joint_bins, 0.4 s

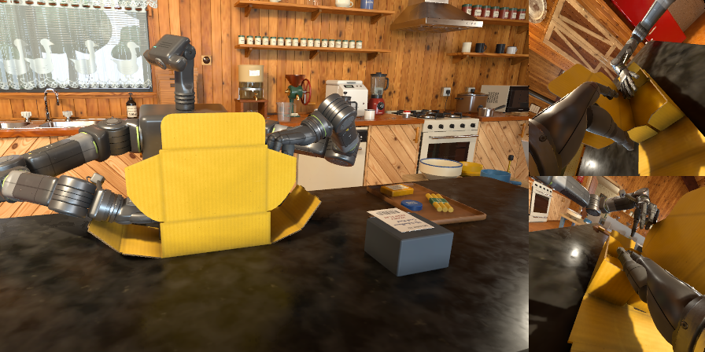R joints 85 48 -76 91 138 -56 -57, 499 -81 7, -14 48 -86, 13 87 47, 29, tips 55 104 74, 27 144 97, 4 153 102, -18 145 97, -40 122 86. L joints 90 48 -55 90 123 -70 -54, 532 128 137, 19 -40 -90, 5 92 -40, 94, tips 15 9 124, 23 -98 127, 6 -103 125, -10 -41 66, -21 -39 59. Torso joints 176. Base. Camera 1272 -116 353, -92 29 -27, 30 95 1

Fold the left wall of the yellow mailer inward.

128 128 128 128 128 128 128 78 127 128 129 128 128 128 128 128 128 128 128 128 128 129 128 141 143 132 96 146 75 129 170 128 123 129 128 141 129 128 141 128 128 128 128 128 128 128 128 128 128 128
